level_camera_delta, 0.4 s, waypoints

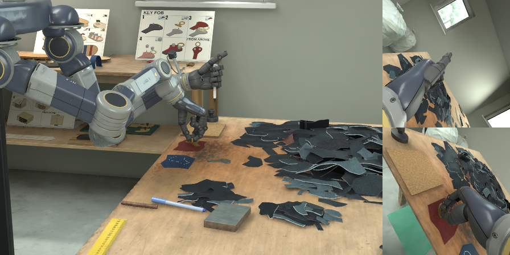R 3 508 1823, 0 100 0, 95 0 32, 2, tips 15 38 123, 25 54 125, 6 55 125, -10 42 56, -22 42 51. L 97 326 1979, 41 -27 -87, -89 7 -45, 0, tips 67 -94 80, 23 -47 59, 5 -44 52, -12 -42 46, -29 -43 48. Base. Camera 532, 0 25 97, 100 0 0

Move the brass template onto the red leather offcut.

R499504500500500500521t500489501i500513500m500512500r500498507l501497507 L500500500500501500500t498499500i500499498m500498500r500498500l500499501 B500501500
